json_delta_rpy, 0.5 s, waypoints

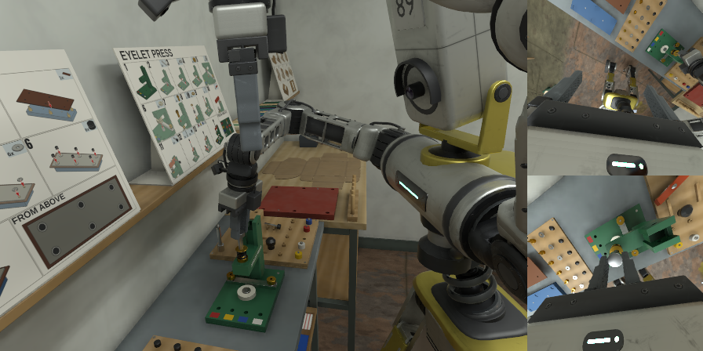R 432 -173 1029, 15 -9 -99, -54 -84 0, 24. L 376 147 1347, 0 0 -100, 0 -100 0, 110. Base. Camera 369 530 1429, -1 -94 -35, -100 4 -8

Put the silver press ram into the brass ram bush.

{"right": {"position": {"x": -0.1, "y": -0.2, "z": -35.5}, "rotation": {"roll": -0.1, "pitch": 0.0, "yaw": 0.0}, "grip": 0.00}, "left": {"position": {"x": 0.0, "y": -0.1, "z": 0.0}}, "base": {"forward": 0.0, "left": -0.1, "turn_left": 0.0}}
